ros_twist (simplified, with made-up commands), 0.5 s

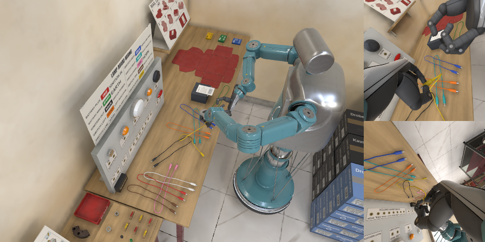R 461 90 219, 91 40 -10, -35 63 -69, 13, tips 17 27 107, 18 67 108, 6 44 75. L 493 188 166, -2 1 -100, -73 68 2, 0, tips 18 -35 106, 19 -56 108, 7 -45 63. Base. Camera 316 1131 1329, 20 -61 -77, -95 -32 0

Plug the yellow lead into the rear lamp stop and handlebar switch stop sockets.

right_twist: {linear: {x: -0.030, y: 0.106, z: 0.005}, angular: {x: 0.06, y: -0.17, z: 0.21}}
right_gripper: {position: 0.013}
right_thumb: {thumb_x: 0.000, thumb_y: 0.000, thumb_z: 0.000}
right_index: {index_x: 0.000, index_y: 0.000, index_z: 0.000}
right_middle: {middle_x: 0.000, middle_y: 0.000, middle_z: 0.000}
left_twist: {linear: {x: 0.001, y: -0.030, z: 0.021}, angular: {x: -0.02, y: -0.02, z: -0.49}}
left_gripper: {position: 0.000}
left_thumb: {thumb_x: 0.000, thumb_y: 0.000, thumb_z: 0.000}
left_index: {index_x: 0.000, index_y: 0.000, index_z: 0.000}
left_middle: {middle_x: 0.000, middle_y: 0.000, middle_z: 0.000}
cmd_vel: {linear: {x: 0.000, y: 0.000}, angular: {z: 0.000}}
